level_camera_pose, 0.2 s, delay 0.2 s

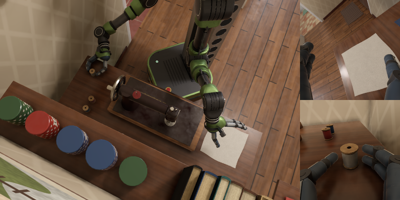R -337 1247 586, -46 13 -88, -89 -1 47, 44, tips 0 -31 145, 12 30 146, -12 30 146. L 364 1092 184, 72 61 -34, -69 52 -51, 126, tips 0 75 145, 12 -74 147, -12 -74 147. Camera 1271, -1 95 31, 100 1 0
R416812397454513412411499547044t500500500i500500500m500500500 L591773296572561466431552449126t500500500i500500500m500500500

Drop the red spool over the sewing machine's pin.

R417800392454517413412500547050t500497500i500503500m500503500
